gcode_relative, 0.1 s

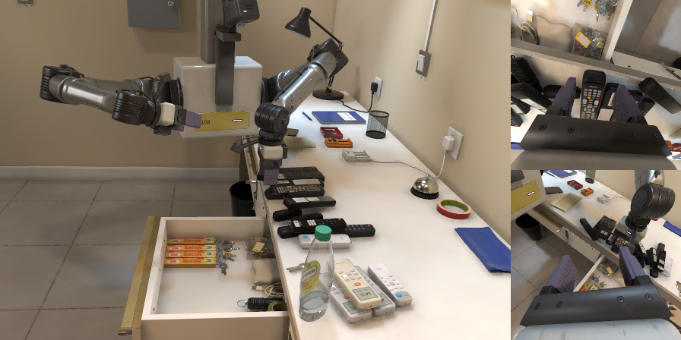R 480 -202 395, -27 89 -36, 83 40 37, 70. L 543 18 242, 0 0 -100, -99 16 0, 60. Camera 1651 -418 793, -86 31 -41, 31 95 5

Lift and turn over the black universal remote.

T2 G91 G1 X0.3 Y-0.2 Z-0.1
